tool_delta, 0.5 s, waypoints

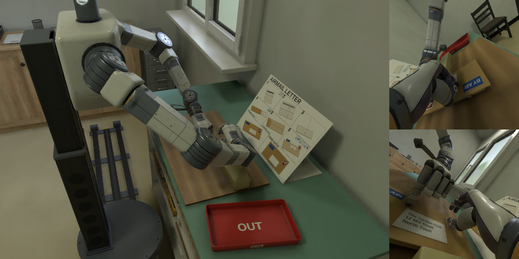R 141 802 1034, -17 72 68, -18 -70 69, 19, tips 14 29 125, 24 64 125, 7 64 126, -10 40 66, -21 39 60. L 47 816 985, 16 92 -35, -37 38 85, 0, tips 21 -44 80, 17 -47 124, 7 -44 74, -10 -40 66, -23 -38 59. Base. Camera 854, 1 60 80, 100 -2 0

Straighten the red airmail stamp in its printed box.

R490490486500500500502t501499500m500500500r500500500l500500500 L500502504499500500500t500500500i500503499m500500500r500500500l500500500 B500500500
